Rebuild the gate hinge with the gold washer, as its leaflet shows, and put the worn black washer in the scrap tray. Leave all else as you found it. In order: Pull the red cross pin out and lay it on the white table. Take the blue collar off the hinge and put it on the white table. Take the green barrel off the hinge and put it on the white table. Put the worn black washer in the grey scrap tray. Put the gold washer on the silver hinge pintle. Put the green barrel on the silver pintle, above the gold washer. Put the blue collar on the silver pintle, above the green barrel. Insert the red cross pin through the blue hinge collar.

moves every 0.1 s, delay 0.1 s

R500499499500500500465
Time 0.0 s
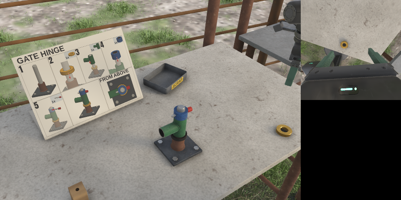C539 R623635452500600500551500586110e636530373

R496499497500499500500
R490499495500496500500
R478499492500492500500
R466499488500488500500
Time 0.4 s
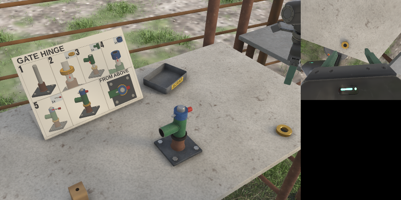C539 R618635451500600500545500589075e635530373

R456498484500485500500
R451497482500483500500
R450497482500483501500
R450498482500482501500
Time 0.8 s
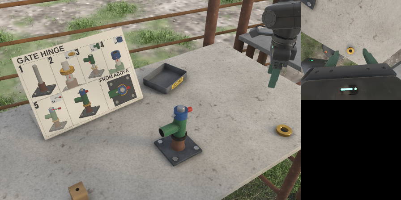C539 R597634443501600500522500597075e629530370

R449498482500482500500
R449498481500482500500
R450498481500482501500
R450498482500482501500
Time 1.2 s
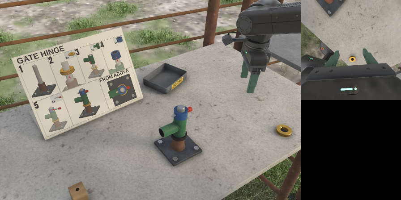C539 R575634435501600500495500600075e622531368

R450498483500483501500
R450497482500483501500
R450497482500482501500
R450498482500482500500
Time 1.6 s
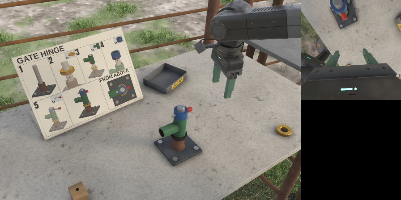C539 R553633428500600501468499595075e612534368

R454498483499484500500
R461498486499486501500
R472498490500489501500
R482499493500493501500
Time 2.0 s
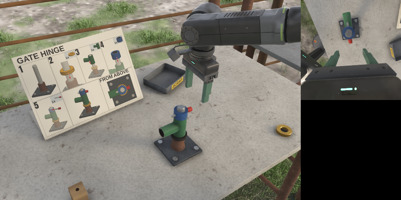C539 R536632422501600500449500586075e602538368

R491499496
R497499498500499500500
hold
hold
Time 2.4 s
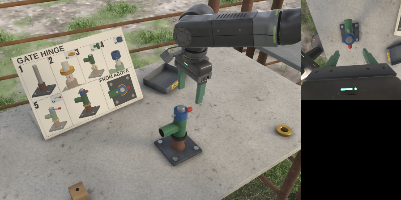C539 R533632421501600500446500584075e600539368

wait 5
R502499500
hold
R502499499
R501499499
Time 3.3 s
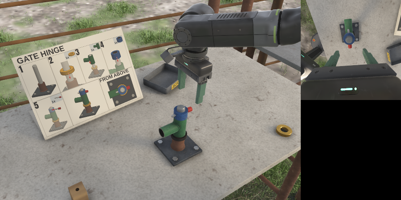C539 R533632421500600500446500584075e601539368

hold
R501499499500500500465
R501502499
R501506499
R501514498
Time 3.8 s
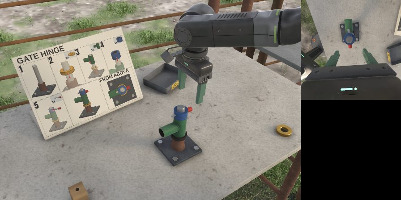C539 R533633421500600500446500584074e600539368

R502522497
R502526498500500501500
R501525499
R501519499
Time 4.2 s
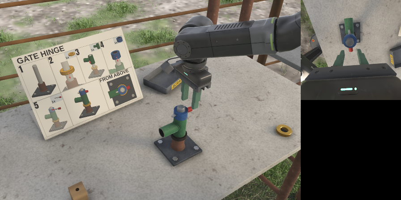C539 R534643420500600500446500584040e597541369

R501512499
R501505499
R501501499
hold
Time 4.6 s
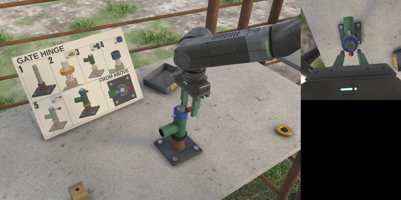C539 R534648420500600500446500584040e596542370

R501499500500499500460
hold
R500499500500500500500
R500499499
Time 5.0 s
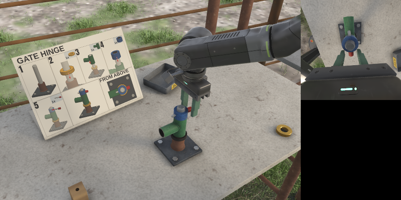C539 R534648420500600500446500584017e596542370

hold
hold
R502499500
R504499501
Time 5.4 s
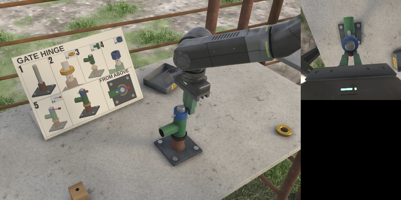C539 R534648420500600500446500584015e596542370

R506499503
R510500506
R514500508
R519499510
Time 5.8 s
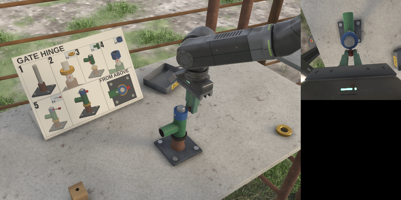C539 R537648422500600500446500584015e598541371

R522499512
R522499513
R521499512
R516499509
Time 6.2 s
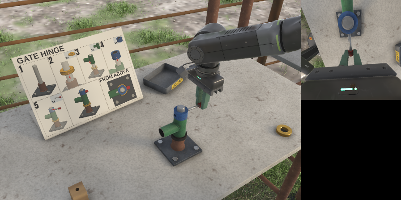C539 R546648428500600500446500584015e602540373

R510499506
R505500503
hold
R501499499
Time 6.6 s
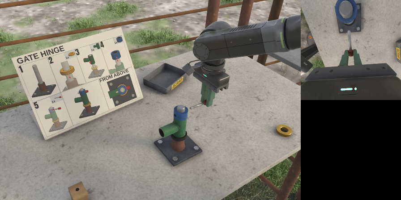C539 R549648430500600500446500584015e603539373

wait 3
R506503498
R514508497501500499500
R525516495502500497500
R534524494502500496500
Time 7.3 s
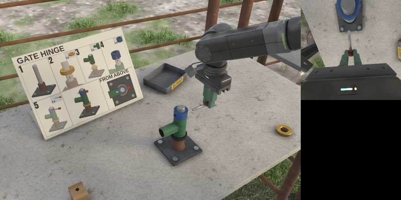C539 R553650429501600501446500584015e605539373

R536533494502500497500
R532539495502500497500
R524545496502500497500
R516547497
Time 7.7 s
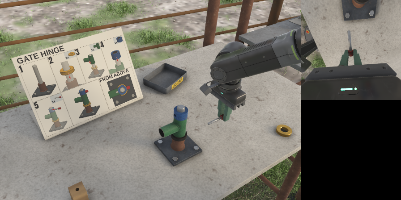C539 R567666427506600504446500584015e602541377

R509540498501501499500
R504531498
R502521499
R501513499500500501525
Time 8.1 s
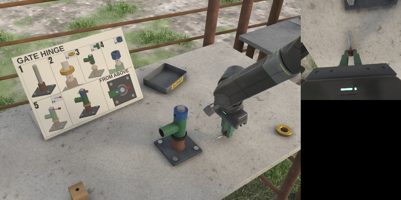C539 R570683426508600504447500585015e595548382

R501506499
hold
hold
hold
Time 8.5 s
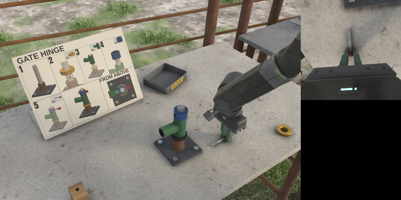C539 R570685426507600504447500585031e594549383

hold
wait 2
R500493499
R500484499
R499471499
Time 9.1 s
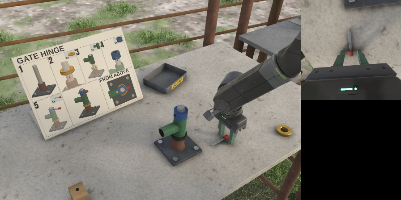C539 R570683426507600504447500585040e596547382

R496460499500499500530
R490453497
R483452495500500501500
R474456493
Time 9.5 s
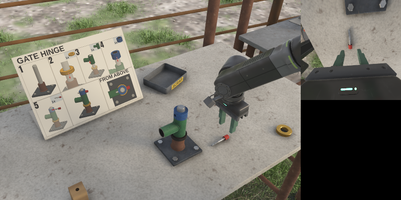C539 R567666426507600505446500584040e605539373

R467461491499500501500
R461466489498500502500
R459469489498500502500
R458471488498500502500
